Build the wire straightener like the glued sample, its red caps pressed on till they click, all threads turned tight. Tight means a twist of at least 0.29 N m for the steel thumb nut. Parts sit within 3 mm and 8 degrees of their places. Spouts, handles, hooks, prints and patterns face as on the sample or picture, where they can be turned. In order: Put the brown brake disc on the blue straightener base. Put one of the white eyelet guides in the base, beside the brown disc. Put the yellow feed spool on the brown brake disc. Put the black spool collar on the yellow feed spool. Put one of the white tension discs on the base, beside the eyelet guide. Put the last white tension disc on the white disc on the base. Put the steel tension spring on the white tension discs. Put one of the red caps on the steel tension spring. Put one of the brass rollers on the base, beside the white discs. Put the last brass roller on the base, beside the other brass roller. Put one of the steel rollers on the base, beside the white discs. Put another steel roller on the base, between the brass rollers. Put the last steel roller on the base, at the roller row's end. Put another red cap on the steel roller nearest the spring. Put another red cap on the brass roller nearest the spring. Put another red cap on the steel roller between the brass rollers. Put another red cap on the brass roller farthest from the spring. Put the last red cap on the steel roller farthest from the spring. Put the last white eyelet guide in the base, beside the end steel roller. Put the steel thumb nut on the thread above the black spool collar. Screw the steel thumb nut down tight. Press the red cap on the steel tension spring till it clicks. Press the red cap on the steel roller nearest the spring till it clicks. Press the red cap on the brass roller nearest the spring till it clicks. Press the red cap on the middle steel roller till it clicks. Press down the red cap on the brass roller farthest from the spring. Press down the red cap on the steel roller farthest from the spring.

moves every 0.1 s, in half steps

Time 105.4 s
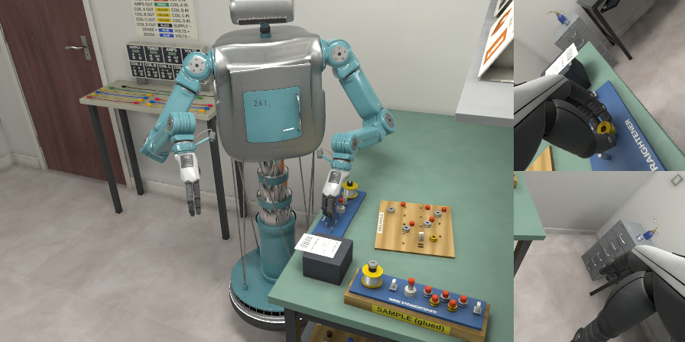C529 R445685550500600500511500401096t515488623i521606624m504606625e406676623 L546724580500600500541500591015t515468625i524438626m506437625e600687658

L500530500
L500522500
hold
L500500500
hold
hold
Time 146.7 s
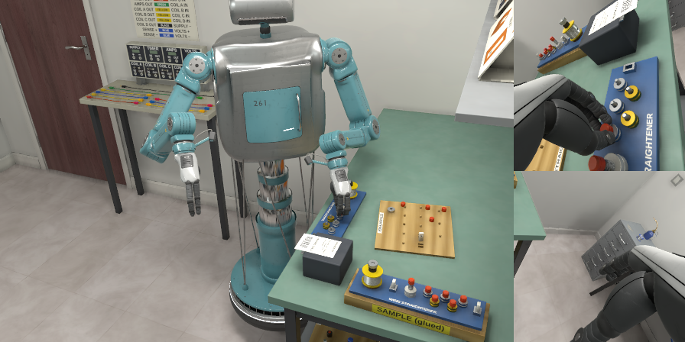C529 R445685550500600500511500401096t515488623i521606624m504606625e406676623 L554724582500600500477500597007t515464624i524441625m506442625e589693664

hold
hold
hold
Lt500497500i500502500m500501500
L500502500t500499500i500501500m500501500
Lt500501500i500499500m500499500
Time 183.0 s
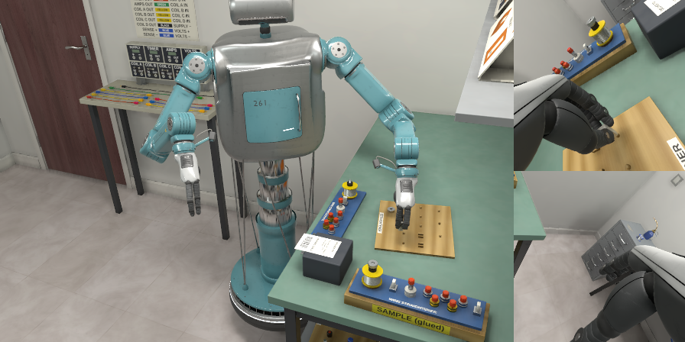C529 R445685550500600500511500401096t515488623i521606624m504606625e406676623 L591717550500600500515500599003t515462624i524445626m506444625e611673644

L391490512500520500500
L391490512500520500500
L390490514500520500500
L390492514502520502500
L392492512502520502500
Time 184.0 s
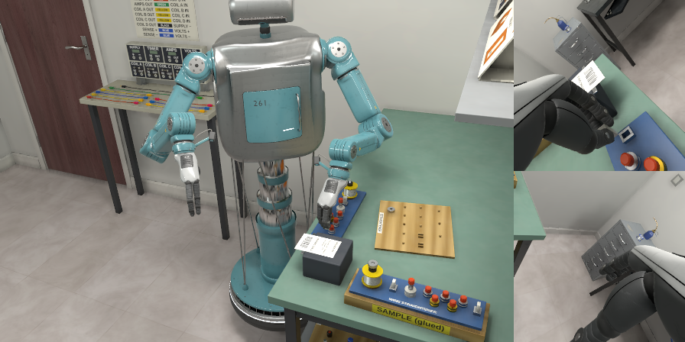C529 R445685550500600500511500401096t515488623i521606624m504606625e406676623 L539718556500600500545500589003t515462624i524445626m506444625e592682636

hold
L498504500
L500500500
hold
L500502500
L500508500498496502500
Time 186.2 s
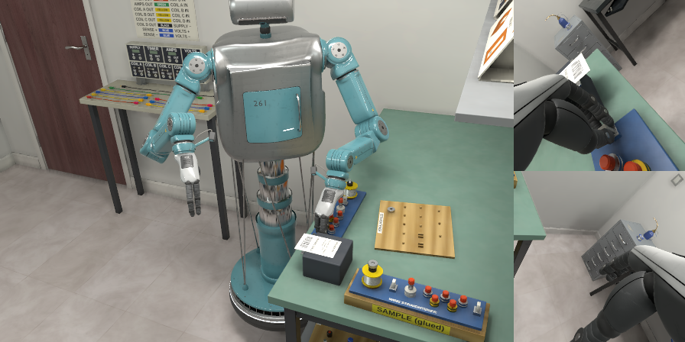C529 R445685550500600500511500401096t515488623i521606624m504606625e406676623 L538725557498600499542502591003t515462624i524445626m506444625e590684639

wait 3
L500498500t501495498i499504498m500502499
L500500500t500499500i500501500m500501500
Lt500501500i500499500m500499500
Lt500501500i500498500m500498500
Lt500502500i500498500m500497500
Lt500502500i500497500m500497500
Lt500504500i500494500m500496500
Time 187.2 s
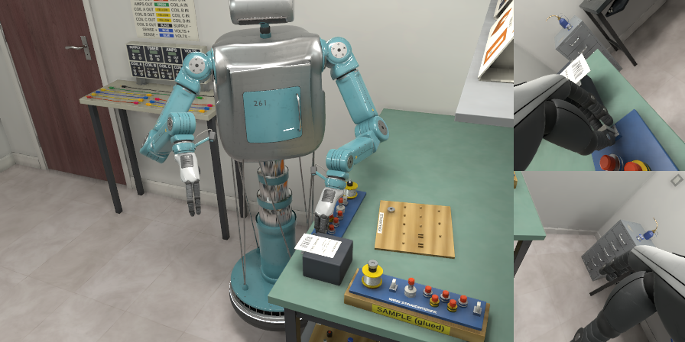C529 R445685550500600500511500401096t515488623i521606624m504606625e406676623 L538725557498600498542502591008t515465625i524442626m506441625e590684639

Li500495500m500498500
hold
L500492500t500503499m500498500
L502472500t500507499i500494499m500493500
L515454507
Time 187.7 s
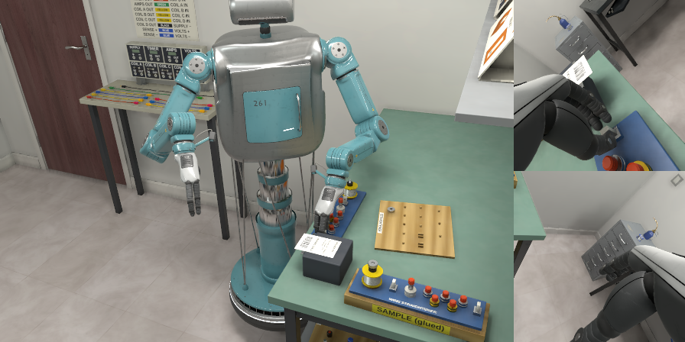C529 R445685550500600500511500401096t515488623i521606624m504606625e406676623 L538723557498600498542502591019t515470624i524436626m506436625e590684638

L545454524
L571466538
L588484545
L591494548502500498500
L591500548
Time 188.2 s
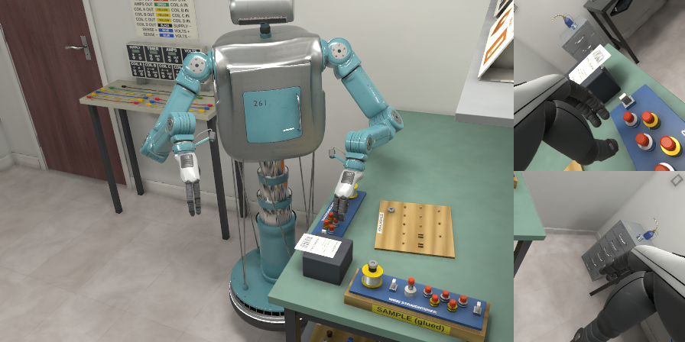C529 R445685550500600500511500401096t515488623i521606624m504606625e406676623 L556715566499600499542502591028t514475624i524432625m506432625e606680648

L591502548
L593504548500498498500
L593504548
L591504548
L590506545502500500500
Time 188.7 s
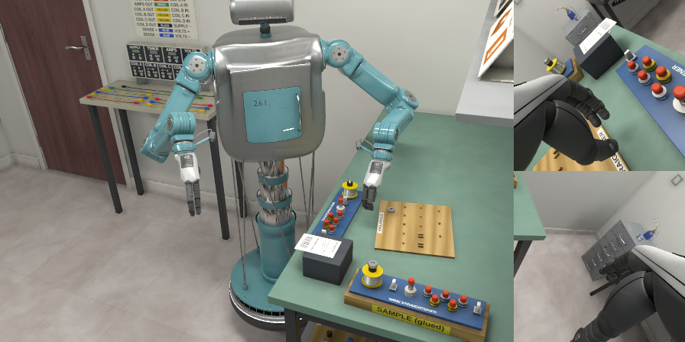C529 R445685550500600500511500401096t515488623i521606624m504606625e406676623 L580716579500600499542501591028t515475624i524432625m506432625e622669666

L588512545
L577520539502498498500
L554528527
L532528515
L513516506
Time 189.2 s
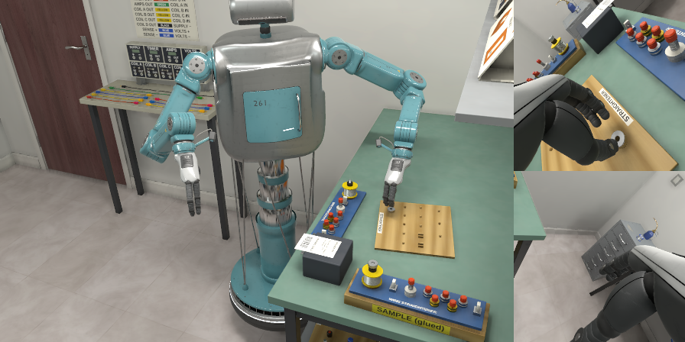C529 R445685550500600500511500401096t515488623i521606624m504606625e406676623 L597721587500600500541500591028t514475624i524432625m506432625e630659675

hold
L500500500
hold
hold
Le489520506
L498500500e473544514
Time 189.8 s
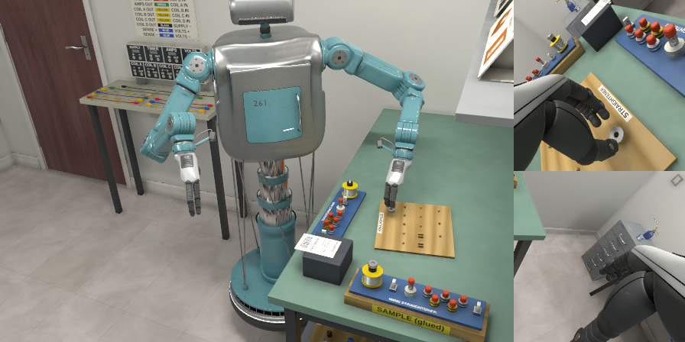C529 R445685550500600500511500401096t515488623i521606624m504606625e406676623 L597722587500600500541500591028t514475624i524432625m506432625e629660676

Le463558516
L500500500e455562515
Le449562512
Le444562507
Le441560502
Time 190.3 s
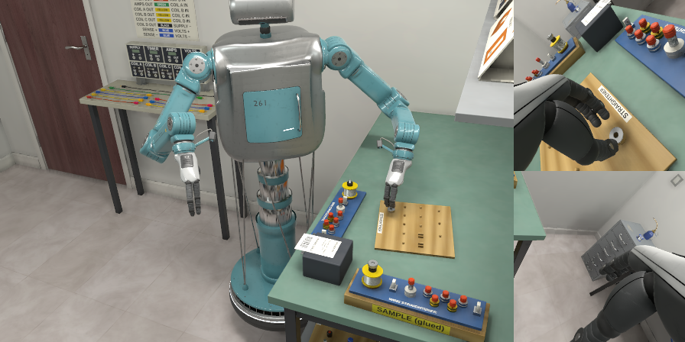C529 R445685550500600500511500401096t515488623i521606624m504606625e406676623 L597722588500600500541500591028t514475624i524432625m506432625e617676679

Le436556497
Le450540494
hold
hold
hold
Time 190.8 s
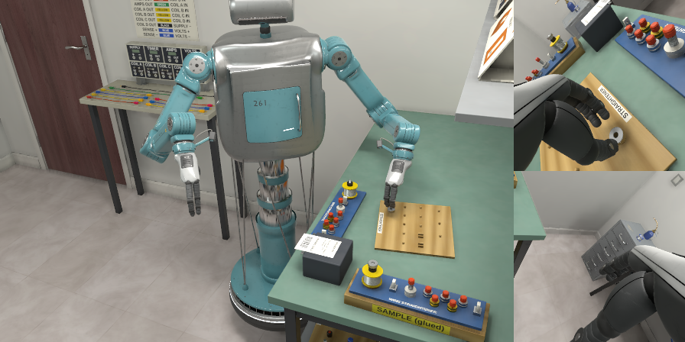C529 R445685550500600500511500401096t515488623i521606624m504606625e406676623 L597722587500600500541500591028t514475624i524432625m506432625e608684679

L500516500
L500532500
L500538500
L500532500
L500520500
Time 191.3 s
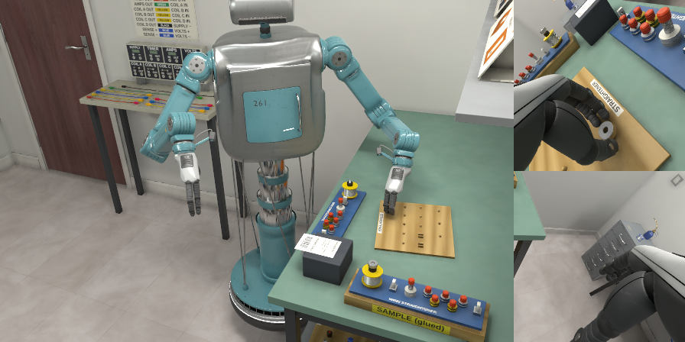C529 R445685550500600500511500401096t515488623i521606624m504606625e406676623 L597729587500600500541500591028t514475624i524432625m506432625e606685679

hold
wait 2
Lt501496500i500504500m500505500
hold
Lm500505500
Lt500497500i500504500m500505500
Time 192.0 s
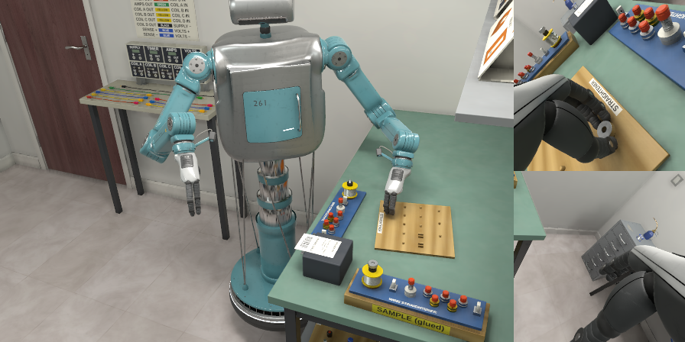C529 R445685550500600500511500401096t515488623i521606624m504606625e406676623 L597729587500600500541500591021t515472624i524435625m506436625e606685679

Lt500502501m500501500
Li500504501m500499500
Li500504500
Lt500497500i499500500m500501500
Lt500493499i499501499m500504499
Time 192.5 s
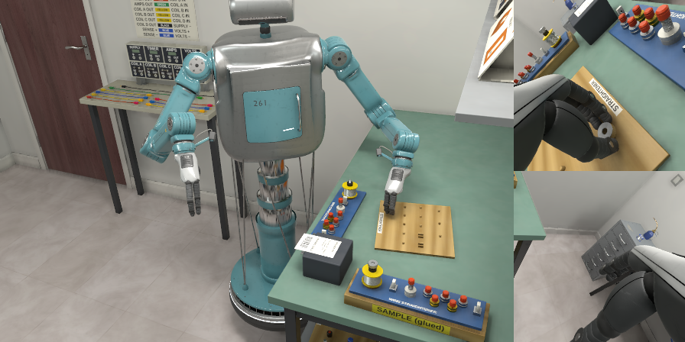C529 R445685550500600500511500401096t515488623i521606624m504606625e406676623 L597729587500600500541500591021t515474625i524439626m506436626e606685679

Lt501491498i499501499m500505499
L500486500t500494498i499503499m500503499
L500464500t500494498i499504499m500503499
L500448500t500493498m500504498
L500444500
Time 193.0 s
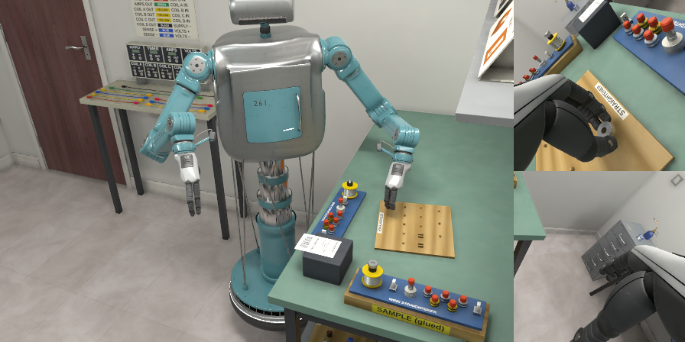C529 R445685550500600500511500401096t515488623i521606624m504606625e406676623 L597723587500600500541500591018t515471624i523438625m507438625e608684679

L500456500t500492498m500505498
Li500504499
hold
hold
hold
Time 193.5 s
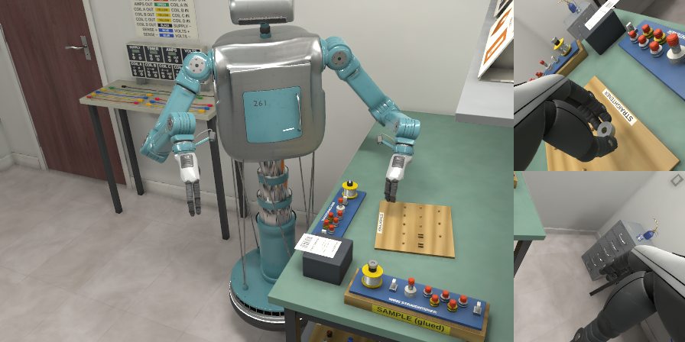C529 R445685550500600500511500401096t515488623i521606624m504606625e406676623 L597718587500600500541500591017t515471624i524439625m507438625e610682678

R500498500 L500498500
R500488500e500488500 L500488500e510482502
R500472500e500470502 L500470500e526452504
R500456502e499456504 L500456500e534428506
R500448502e500450502 L500450502e536422504
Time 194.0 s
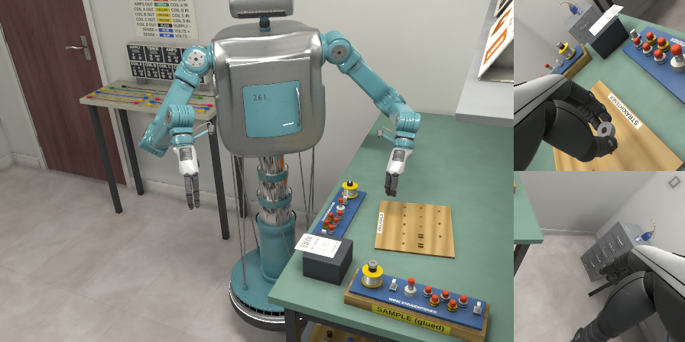C529 R445678550500600500511500401096t515488623i521606624m504606625e406671623 L597711587500600500541500591017t515471624i524439625m507438625e614674679

R500448500e500450500 L500450500e532424501
R500456498e500454502 L500456500e528428501
R500470498e501460508 L500468500e522434502
Re501476508 L500486500e518452499
hold
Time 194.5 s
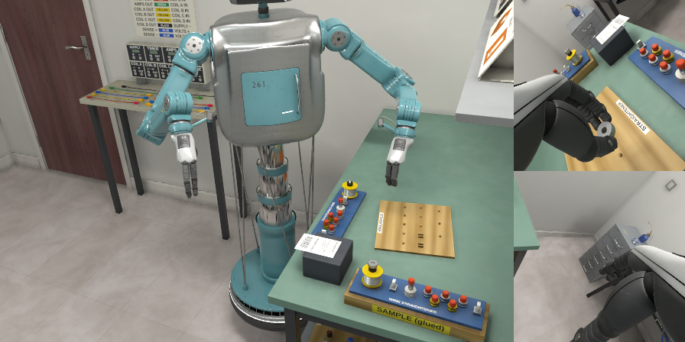C529 R445670550500600500511500401096t515488623i521606624m504606625e406660624 L597703588500600500541500591017t515471624i524439625m507438625e621656679

hold
hold
hold
hold
B501497500
B503489500
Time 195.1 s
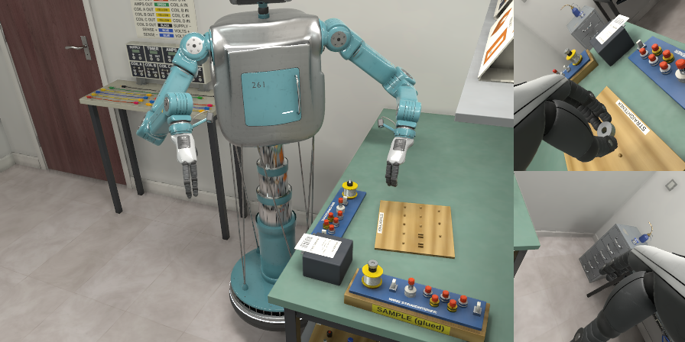C529 R445670550500600500511500401096t515488623i521606624m504606625e406660623 L597703587500600500541500591017t515471624i524439625m507438625e621656679

B506478500
B508466500
B511456500
B513448500
B515443500
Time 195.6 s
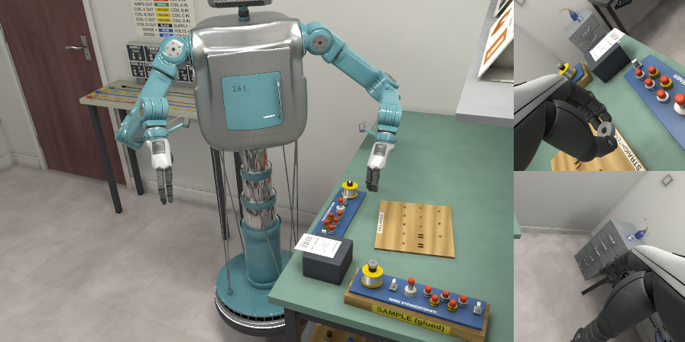C529 R426670542500600500511500401096t515488623i521606624m504606625e386660616 L578703580500600500541500591017t515471624i524439625m507438625e602656672

B515440500
B515439500
B515440500
B514445500
B512451500
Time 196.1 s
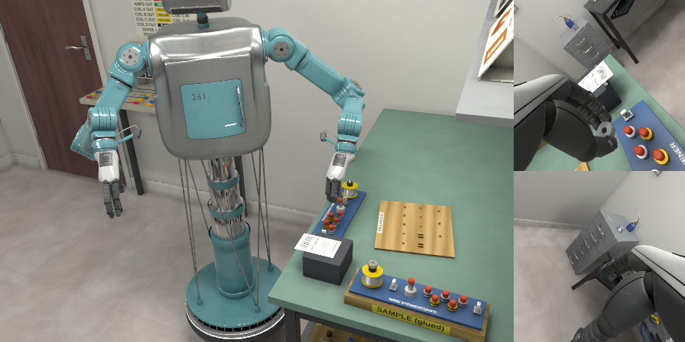C529 R393670530500600500511500401096t515488623i521606624m504606625e355660604 L545703568500600500541500591017t515471624i524439625m507438625e570656660

B510459500
B508469500
B505481499
B502492499
hold
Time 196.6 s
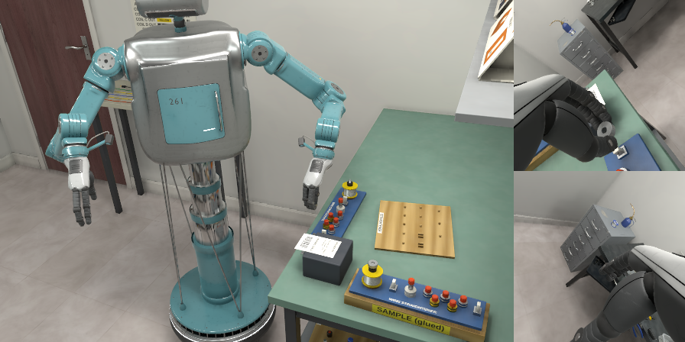C529 R379670525500600500511500401096t515488623i521606624m504606625e340660599 L531702563500600500541500591017t515471624i524439625m507438625e555656654

hold
hold
hold
hold
hold
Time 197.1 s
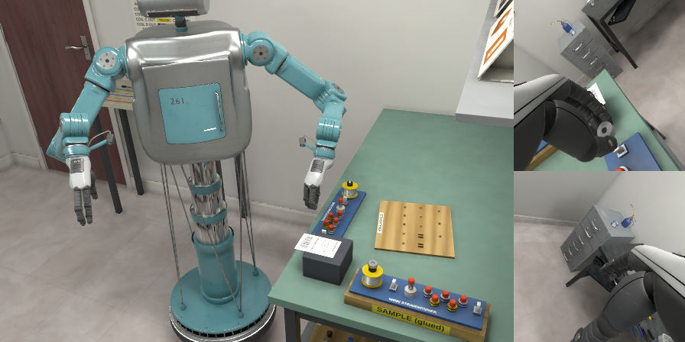C529 R379670525500600500511500401096t515488623i521606624m504606625e340660599 L531703563500600500541500591017t515471624i524439625m507438625e556656654

L505480505500494500500
L508464512500488500500
L515466521500476500500
L521482530500466500500
L525492533500460500500
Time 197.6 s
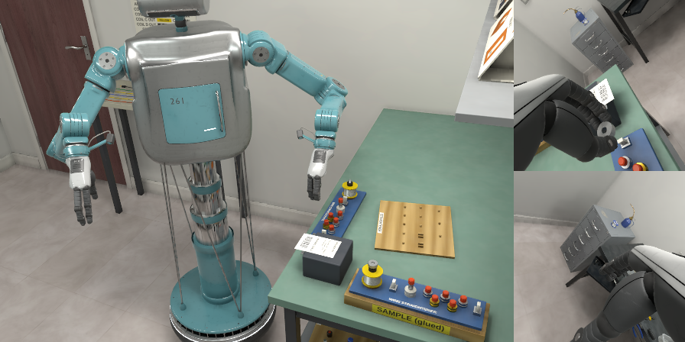C529 R379670525500600500511500401096t515488623i521606624m504606625e340660599 L534697567500600500526500597017t515471624i524439625m507438625e557654660

L523498532500460500500
L521500530500460500500
L521500530500460500500
L521502530500460500500
L520502528500460500500
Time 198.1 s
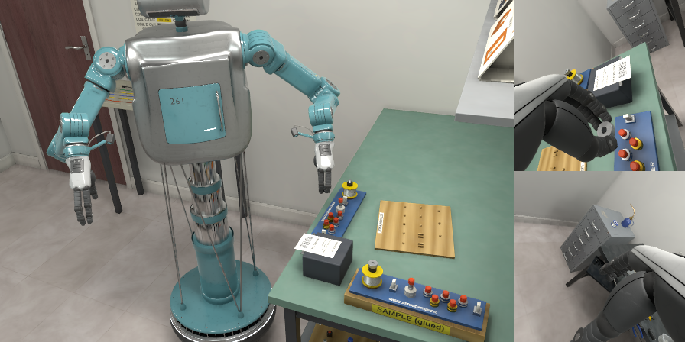C529 R379670525500600500511500401096t515488623i521606624m504606625e340660599 L540696575500600499489500599017t515471624i524439625m507438625e551658670

L520502526502460498500
L518504525502460498500
L518504525500460500500
L518504525500460500500
L518502525500460500500
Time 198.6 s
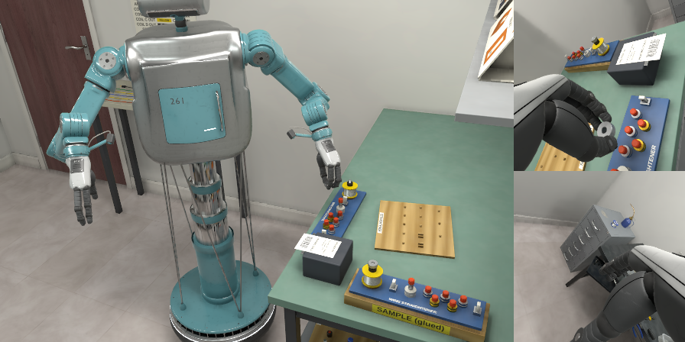C529 R379670525500600500511500401096t515488623i521606624m504606625e340660599 L545697582500600500454500589017t515471624i524439625m507438625e543664675

L518502525500460500500
L518502525500460498500
L518504525502460498500
L516504525502462500500
L516502525500462500500
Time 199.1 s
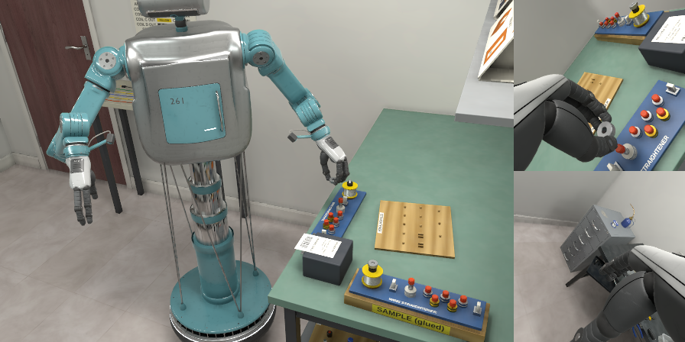C529 R379670525500600500511500401096t515488623i521606624m504606625e340660599 L550698589500600500426500567017t515471624i524439625m507438625e534669676

L516502525500460500500
L518502525500460500500
L518504523500460500500
L518504525500460498500
L518502525502460498500
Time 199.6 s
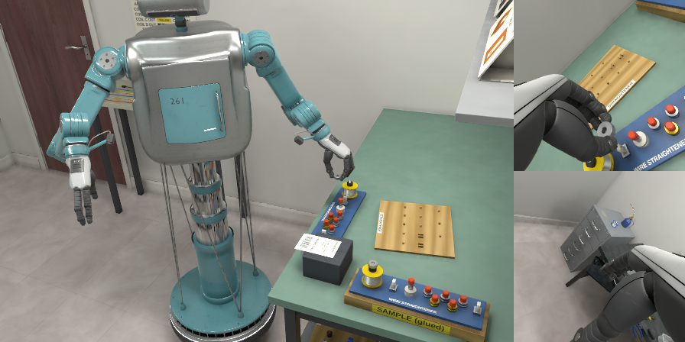C529 R379670525500600500511500401096t515488623i521606624m504606625e340660599 L554699595500600499407500536017t515471624i524439625m507438625e527674674

L518502525502460500500
L518504525500460500500
L518504527500460500500
L519504530500460500500
L519504530502460500500e490506486
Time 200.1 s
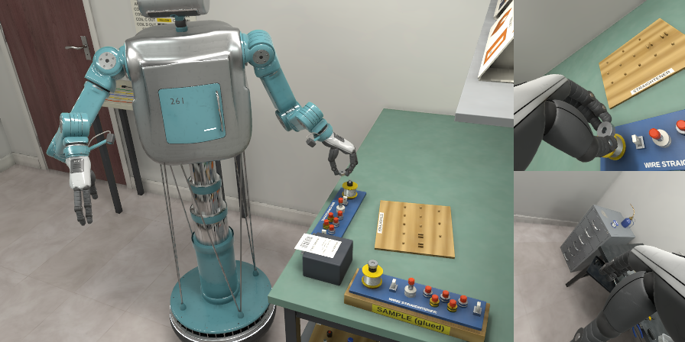C529 R379670525500600500511500401096t515488623i521606624m504606625e340660599 L559700602500600499400500500017t515471624i524439625m507438625e522677670

L520506528502460500500e492506487
L519508530500460500500e490508486
L521512532500460498500
L521516530500462498500e479510482
L518522525500468500500e474510484
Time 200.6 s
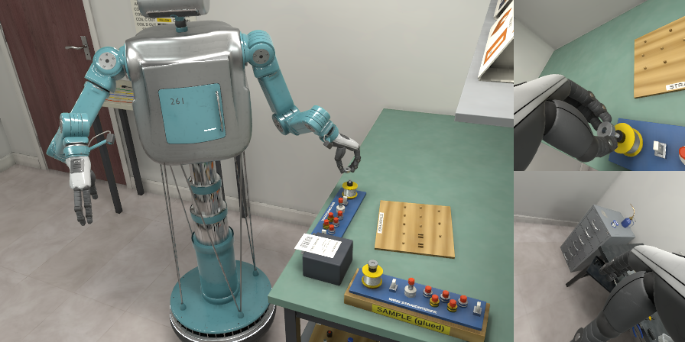C529 R379670525500600500511500401096t515488623i521606624m504606625e340660599 L565702610500600500407500464017t515471624i524439625m507438625e518679666

L515528521500474500500
L508520513
L503508505502494500500
hold
hold
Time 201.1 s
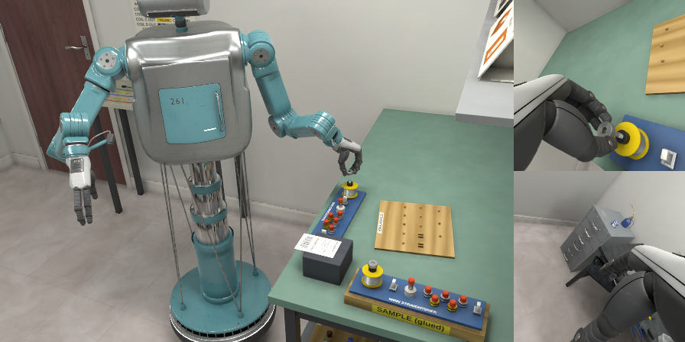C529 R379670525500600500511500401096t515488623i521606624m504606625e340660599 L567706613500600500412500452017t515471624i524439625m507438625e515680664

hold
L502512500
L504526501
L504528503
L502520500
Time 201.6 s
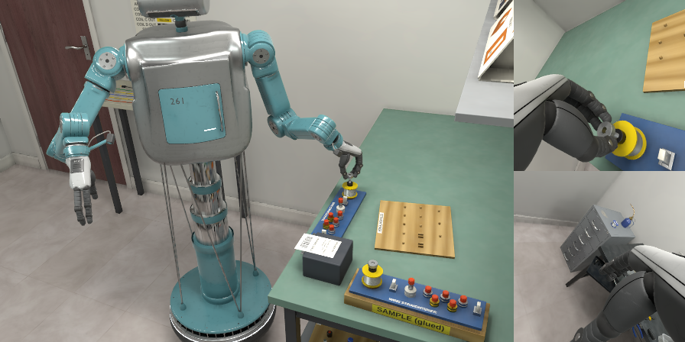C529 R379670525500600500511500401096t515488623i521606624m504606625e340660599 L567710613500600500412500453017t515471624i524439625m507438625e514680665

L500518500
L500518500
hold
L500504500
Lt501491498m499505498
Lt501490498m499506498
Lt501489498i499505499
